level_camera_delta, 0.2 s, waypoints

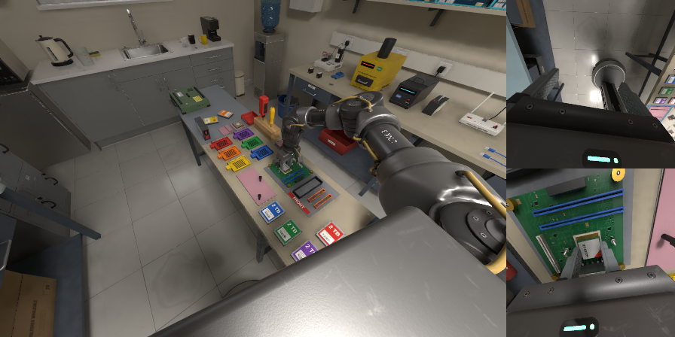R 168 661 570, 0 100 0, -82 0 -57, 35. L -548 270 156, 0 100 0, 92 0 39, 110. Base. Camera 707, 0 77 64, 100 0 0

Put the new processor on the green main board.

R501500500499501499496
